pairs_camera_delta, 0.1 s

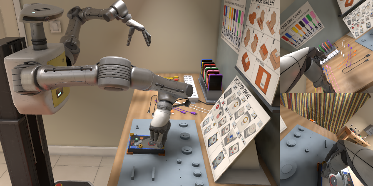R 89 216 1076, 1 94 34, -45 31 -84, 2, tips 17 36 123, 19 60 124, 7 48 70, -11 46 63. L -10 -292 1567, 3 93 38, -100 -1 9, 104, tips 9 10 133, 25 -112 135, 6 -113 135, -11 -113 131. Base. Camera 662, -2 -92 -38

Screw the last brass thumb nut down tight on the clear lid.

R: position x=+3 y=+1 z=+1 rotation rx=+0.8 ry=+29.5 rz=+12.2 grip=-2 thumb thumb_x=+2 thumb_y=+12 thumb_z=-4 index index_x=+2 index_y=-8 index_z=-4 middle middle_x=+0 middle_y=+0 middle_z=-2 ring ring_x=+0 ring_y=+0 ring_z=-1 | L: position x=+0 y=+0 z=-1 | base forward=+0 left=+0 turn_left=+0.0
